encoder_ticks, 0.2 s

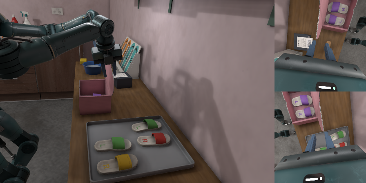R joints 89 36 -70 66 -87 88 -61, 608 -203 253, 17 33 -93, 98 0 18, 30. L joints 79 33 -52 68 -100 97 -61, 603 209 251, 17 -33 -93, -98 0 -18, 30. Torso joints 386. Base. Camera 504 -953 517, 27 87 -41, 96 -26 8
3056,2455,1248,2802,1061,3054,1354,30,2948,2425,1457,2823,915,3154,1352,30,386,0,0,2048

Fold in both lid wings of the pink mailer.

3066,2362,1230,2625,1079,3108,1294,30,2987,2338,1428,2637,920,3190,1292,30,386,0,0,2048
